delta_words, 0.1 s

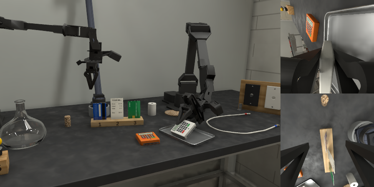R -194 166 905, -6 100 6, -14 -7 99, 63. L 158 306 827, -64 56 -54, 44 83 34, 17. Camera 344, 0 22 98, 100 -1 0

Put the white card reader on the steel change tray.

R right 0 L near 1 tipaway 0 close 10
